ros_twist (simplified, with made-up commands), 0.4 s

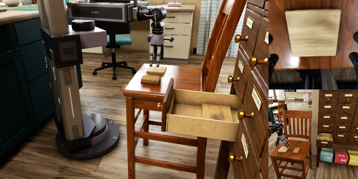R 318 -416 685, 0 0 -100, -71 -70 0, 120, tips 18 -68 147, 18 68 147, -18 68 147, -18 -68 147. Camera -382 -1395 1069, 45 79 -42, 87 -50 -1

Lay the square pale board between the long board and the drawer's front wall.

twist: {linear: {x: 0.000, y: 0.000, z: -0.093}, angular: {x: 0.00, y: 0.00, z: 0.00}}
gripper: {position: 0.120}
thumb: {thumb_x: 0.000, thumb_y: 0.000, thumb_z: 0.000}
index: {index_x: 0.000, index_y: 0.000, index_z: 0.000}
middle: {middle_x: 0.000, middle_y: 0.000, middle_z: 0.000}
ring: {ring_x: 0.000, ring_y: 0.000, ring_z: 0.000}
